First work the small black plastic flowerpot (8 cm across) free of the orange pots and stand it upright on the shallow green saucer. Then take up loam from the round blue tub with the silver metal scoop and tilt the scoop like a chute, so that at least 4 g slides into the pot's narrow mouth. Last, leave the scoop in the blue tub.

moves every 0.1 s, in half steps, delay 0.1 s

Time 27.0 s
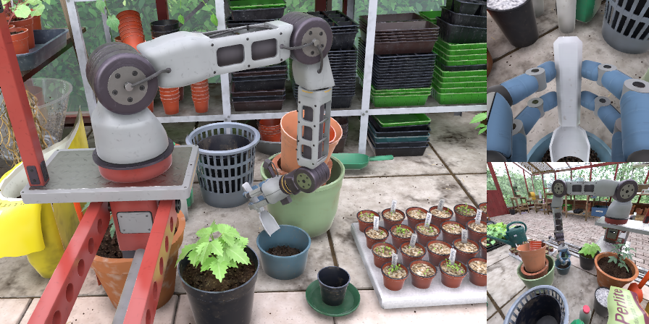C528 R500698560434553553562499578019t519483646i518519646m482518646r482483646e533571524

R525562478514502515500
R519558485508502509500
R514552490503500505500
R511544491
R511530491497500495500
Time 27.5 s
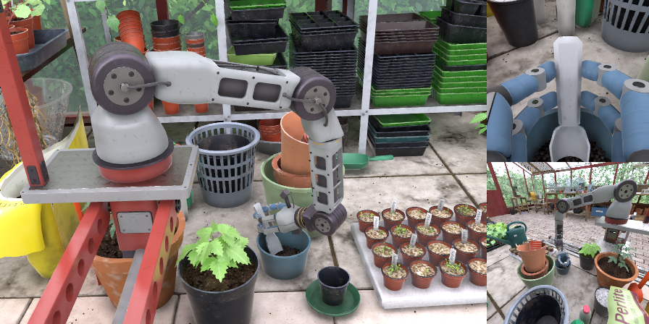C528 R506714555428537558562499578019t519483646i518519646m482518646r482483646e534598514

R511520491493502489500
R510514495488502484500
R506512495485500481500
R502512499482500478500
R502516501480500475500
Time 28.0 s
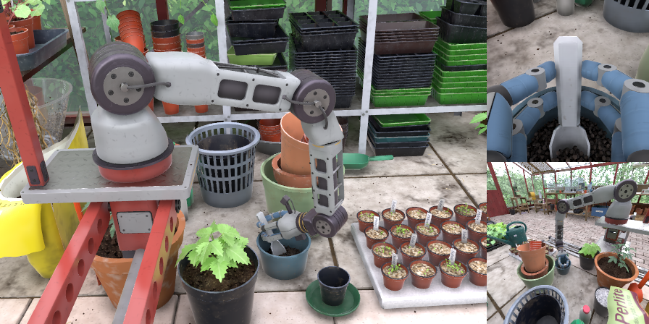C528 R508720553432548555563499578019t519483646i518519646m482518646r482483646e534597514

R504516499482500476500
R506514494483500480500
R511512491486500483500
R514510490490500486500
R511506493491500489500
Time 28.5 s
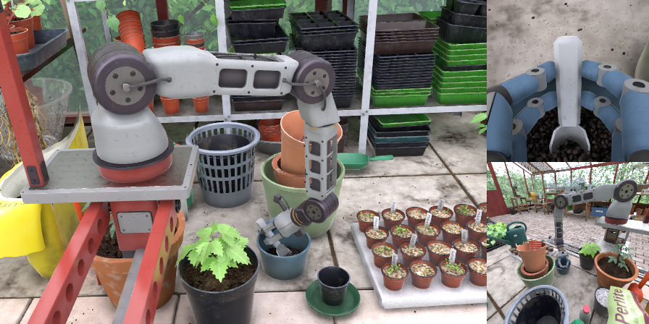C528 R510725552444569546562499578019t519483646i518519646m482518646r482483646e534588519

R505500497491500489500
R497494503488500484500
R491490508484500478500
R488490511480500475500
R486490512477500472500
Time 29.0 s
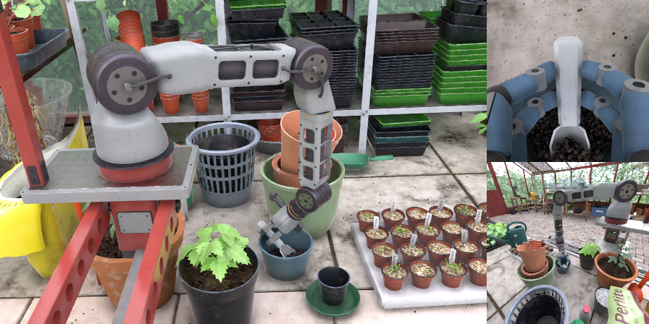C528 R511725552454580538562499578019t519483646i518519646m482518646r482483646e532580525

R486490512475500472500
R488488511477500472500
R489480509481500473500
R487470509484500478500
R488458507489500488500
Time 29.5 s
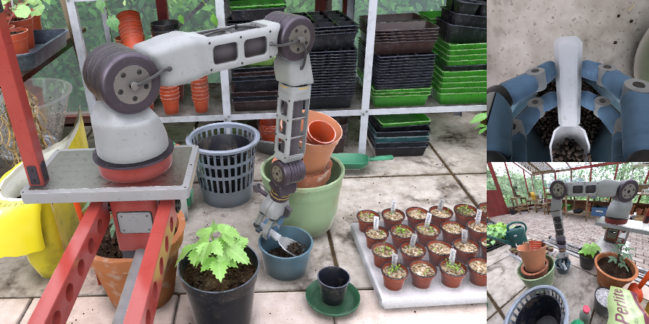C528 R508722554477595520562499578019t519483646i518519646m482518646r482483646e523567542

R494452500495500494500
R512464474
R530482450
R541494433
R545498428
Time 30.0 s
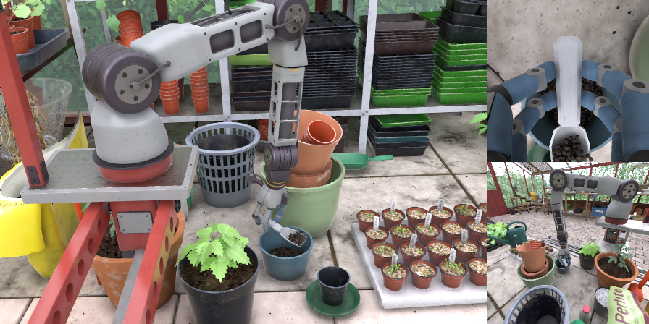C528 R510713549483597515562499578019t519483646i518519646m482518646r482483646e522557541

R545500426
R545500428
R538500438
R529500454
R515500477
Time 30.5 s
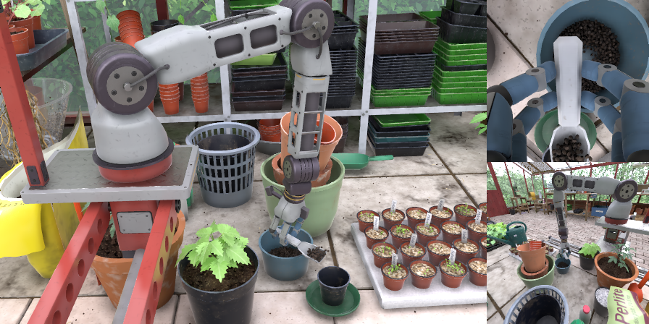C528 R521712530482597515562499578019t519483646i518519646m482518646r482483646e533557521

R504500493498500499500
hold
hold
hold
hold
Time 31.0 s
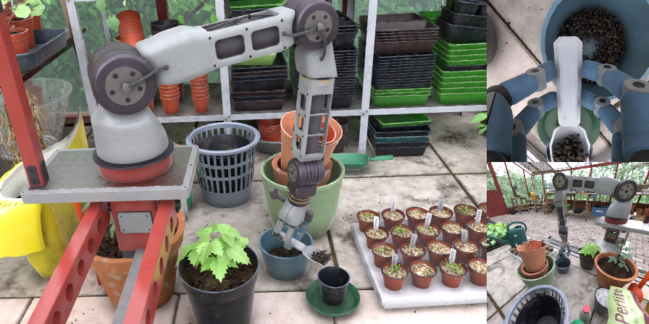C528 R523712527482597515562499578019t519483646i518519646m482518646r482483646e534557518

hold
R504498499505500506500
R508494494509500511500
R515492486515500519500
R518490481520500525500
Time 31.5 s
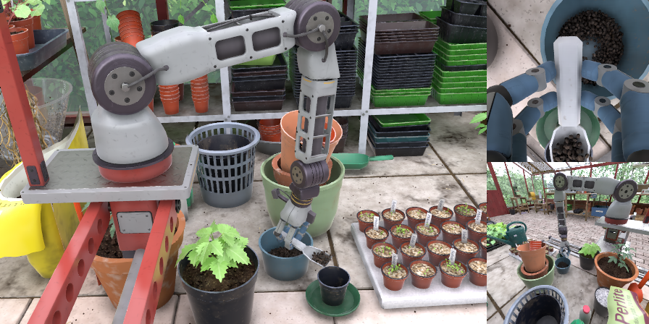C528 R524712527479596518562499578019t519483646i518519646m482518646r482483646e535557515

R522486477521500527500
R522484477520500529500
R521484479521500527500
R520484483520500525500
R519484485518500522500
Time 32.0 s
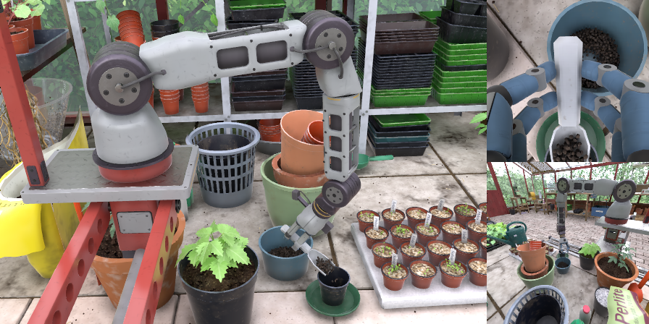C528 R529708522456583536562499578019t519483646i518519646m482518646r482483646e540563498

R519484485516498522500
R519486485517498520500
R517488486515500519500
R514490488512502514500
R509494492507500511500
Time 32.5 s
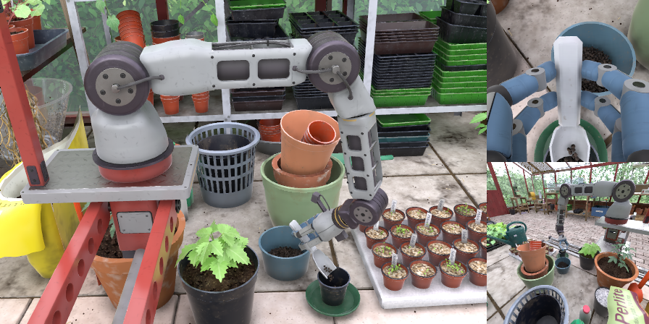C528 R533703518441566547562499578019t519483646i518519646m482518646r482483646e542572487

R506498495505500506500
hold
hold
Rt500526487i500461478
hold
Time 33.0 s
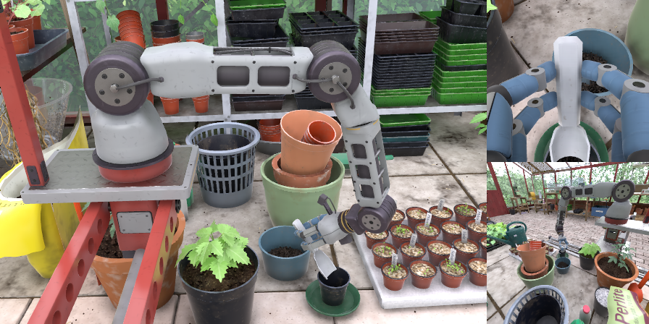C528 R534702517438561550562499578019t519483646i518519646m482518646r482483646e542575485

hold
hold
R501500502
hold
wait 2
R495488503
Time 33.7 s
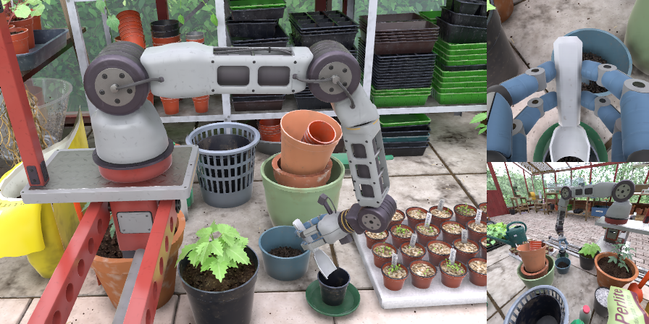C528 R535703517438561550562499578019t519483646i518519646m482518646r482483646e542575485

R489476509499500498500
R476466524
R463464541499500498500
R450472560
R441486576498500499500
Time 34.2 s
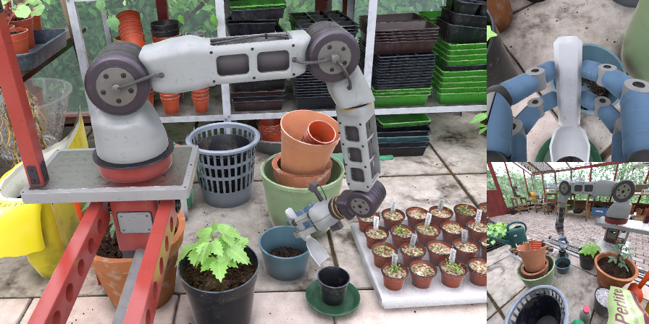C528 R528695524440563550563498578019t519483646i518519646m482518646r482483646e542566490

R435494583498500499500
R432496586499500498500
R434496587499500498500
R435500585
R444508573
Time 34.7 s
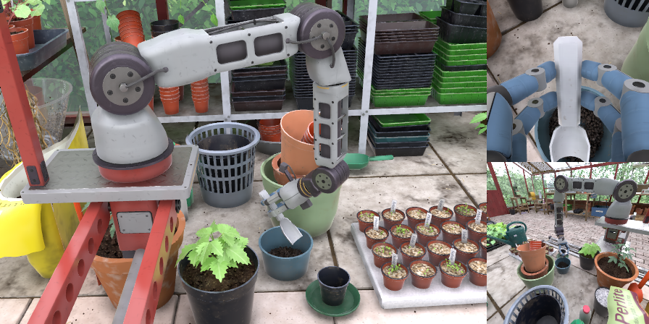C528 R511694547441564548562499578019t519483646i518519646m482518646r482483646e537560511

R457518558499500498500
R482538530
R503558505499500498500
R516566490497502497500
R519566487497500495500
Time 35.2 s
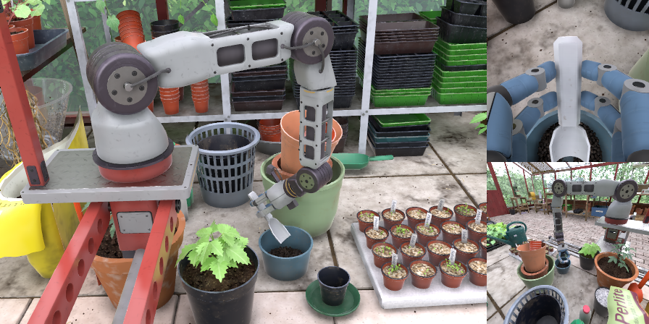C528 R505704557442566547562499578019t519483646i518519646m482518646r482483646e533566524

R519558487
R517548486499500498500
R514540488497502497500
R512536489497500495500
R514534490497500495500
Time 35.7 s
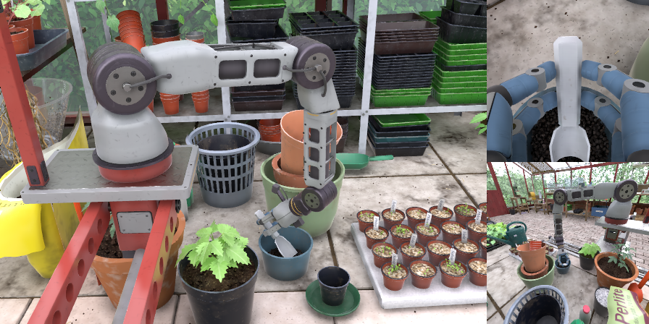C528 R509718553444569546562499578019t519483646i518519646m482518646r482483646e534580521

R513532491
R508524494499500498500
R506516495t500520491i500469485m500471486r500528486
R503508497t500507498i500489497m500489497r500510497
Rt500499500i500500501m500500501r500500501
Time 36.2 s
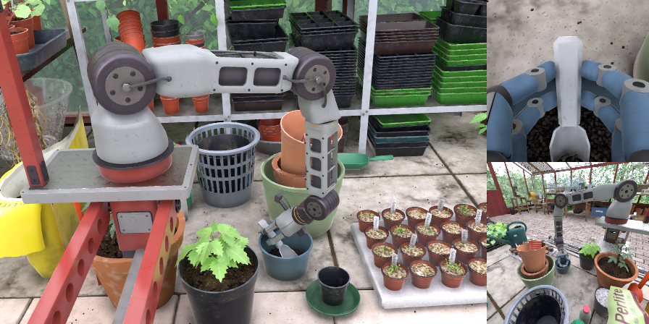C528 R512725551445571545562499578020t519483646i518519646m482519646r482483646e534586519

Ri500501500m500501500r500499500
Rt500500499
Rt500500499i500500499m500500499r500500499
Rt500498499i500502499m500502499r500498499
Rt500493500i500506499m500506499r500493499
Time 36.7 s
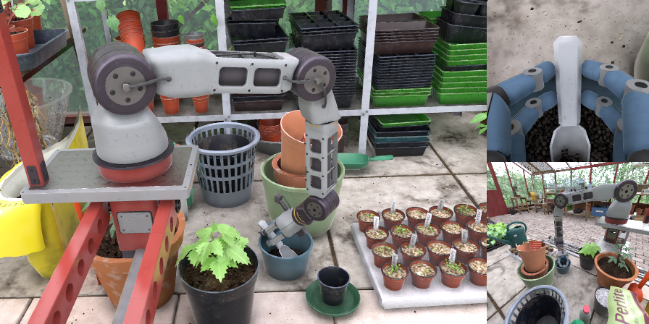C528 R512725551445571545562499578025t519481646i518521647m482521647r482480646e534587519

Rt500490501i500509500m500510500r500489500
Rt500491500i500508500
Rt500495500
Rm500502500
hold
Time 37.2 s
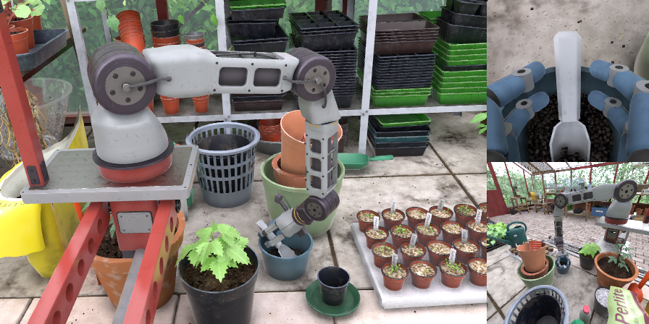C528 R512725551445571545562499578045t519470646i518531646m482531646r482470646e534587519

hold
hold
hold
R506492495
R513484491
